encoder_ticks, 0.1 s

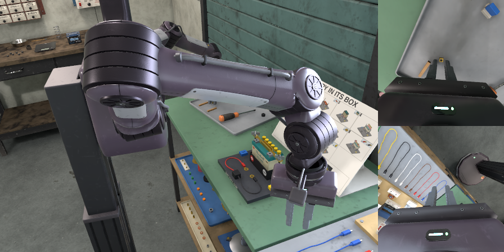R joints 5 131 -14 121 -61 32 62, 355 -429 295, 0 0 -100, -87 50 1, 21. L joints 80 64 -123 46 -54 25 -48, 424 640 17, 0 -1 -100, 78 -63 0, 19. Torso joints 838. Base. Camera 102 -843 814, 11 84 -52, 98 -17 -8
2108,3544,1893,3420,1352,2410,2751,21,2955,2776,644,2568,1436,2330,1505,19,838,0,0,2048

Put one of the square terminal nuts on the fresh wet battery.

2107,3544,1894,3420,1352,2410,2751,21,2955,2775,643,2566,1436,2332,1504,0,838,0,0,2048
